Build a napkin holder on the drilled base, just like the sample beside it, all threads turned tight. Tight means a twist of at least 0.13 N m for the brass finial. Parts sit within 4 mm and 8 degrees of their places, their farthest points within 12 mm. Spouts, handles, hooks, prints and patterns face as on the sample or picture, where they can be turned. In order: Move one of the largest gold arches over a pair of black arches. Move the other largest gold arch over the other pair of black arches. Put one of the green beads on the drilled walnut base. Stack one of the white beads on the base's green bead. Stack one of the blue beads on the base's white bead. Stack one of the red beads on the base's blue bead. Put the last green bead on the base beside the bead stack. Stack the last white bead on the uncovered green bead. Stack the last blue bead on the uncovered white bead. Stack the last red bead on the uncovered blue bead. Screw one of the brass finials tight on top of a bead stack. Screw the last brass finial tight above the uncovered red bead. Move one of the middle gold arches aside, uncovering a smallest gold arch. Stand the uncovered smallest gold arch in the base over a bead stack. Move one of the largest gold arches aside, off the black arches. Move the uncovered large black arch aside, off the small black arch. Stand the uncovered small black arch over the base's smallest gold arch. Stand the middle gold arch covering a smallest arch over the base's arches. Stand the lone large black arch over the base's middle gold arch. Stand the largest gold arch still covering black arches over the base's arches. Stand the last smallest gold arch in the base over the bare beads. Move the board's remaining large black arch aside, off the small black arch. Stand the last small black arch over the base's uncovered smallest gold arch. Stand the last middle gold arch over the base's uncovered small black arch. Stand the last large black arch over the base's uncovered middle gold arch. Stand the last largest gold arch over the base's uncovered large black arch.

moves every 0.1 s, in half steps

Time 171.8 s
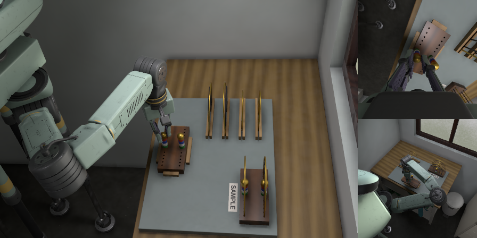C547 R463754471501600500597499523018e416689394

R500500500502602500500
R500500500500566500500
R500500500500524500500
hold
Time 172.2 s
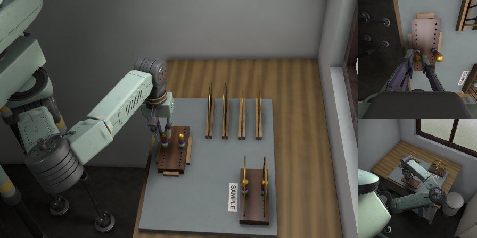C547 R463754471501600500599499483018e415685395

hold
R500500500500500500510
hold
hold
hold
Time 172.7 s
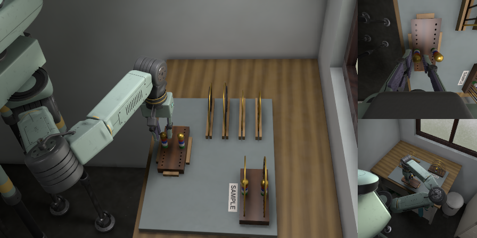C547 R463754471501600500599499483028e415685395

hold
hold
R500500500500474500500
R500500500500430500500e512536492
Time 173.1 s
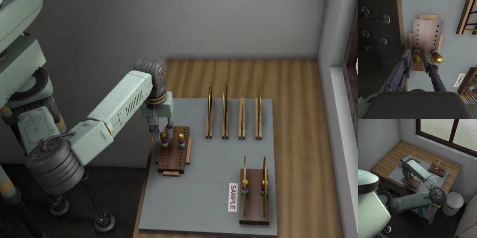C547 R463754471501600500600499498028e415686394

R500502500500402502500
R502502500500390500500
R500500502500388500500
R498500500498388500500e515542497
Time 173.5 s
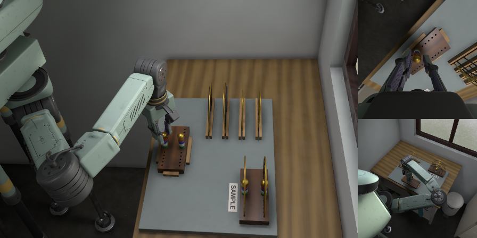C547 R463754471501600500570500572028e418696392

R500500500498390500500
R500500500500390500500
R500500500500388500500
R500500500500390500500
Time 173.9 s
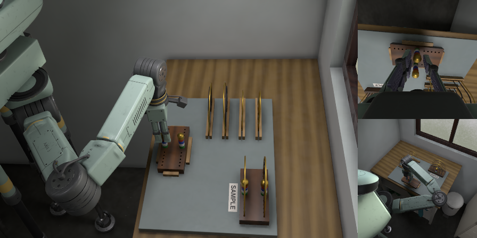C547 R463754471501600500504500600028e420704392

R500500500498390500500e502502500
R500500500498390500500
R498500500498388502500e504504501
R500502500500390502500e500496500
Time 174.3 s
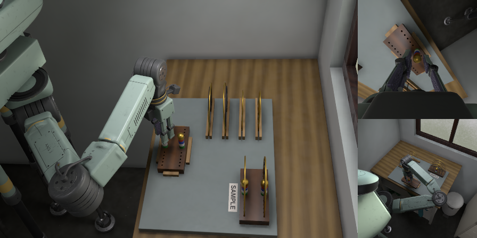C547 R463754471500600500422500563028e421706392

R500500500500390500500
R500500500500388500500e498496500
R500500500500390500500e496492499
R500500498500390500500
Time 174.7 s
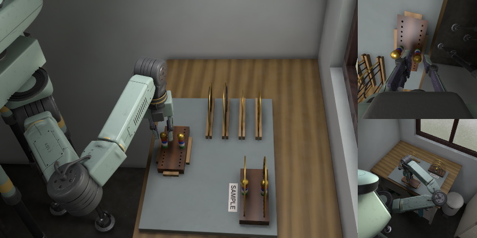C547 R463754471500600500401500485028e421705392

R500500500500388500500e500502500
R500500500498388500500e500496500
R500500500498392500500
R500500500500388502500e500496500
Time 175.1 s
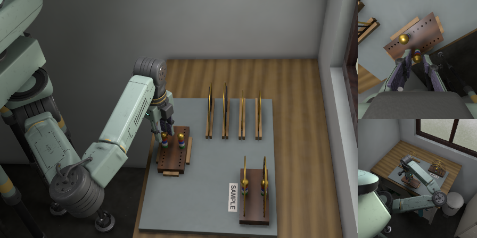C547 R463754471500600500445500417028e421707392

R502500498500388500500
R500500500500390500500e500500500
R500502500500390500500e498490502
R500500500498390500500
